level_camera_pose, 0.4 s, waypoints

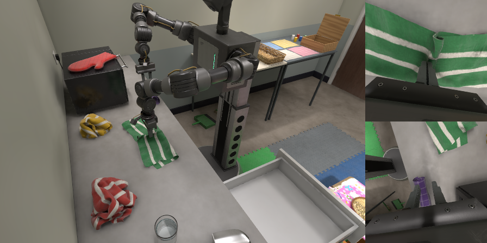R -216 657 1200, 7 98 -16, -90 0 -43, 30. L -174 793 873, 1 100 0, -46 1 89, 2. Camera 1739, 0 63 78, 100 0 0
R446664550507598484410500457030 L457698468501600500454501589002

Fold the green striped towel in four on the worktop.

L457704468500600500454501589000
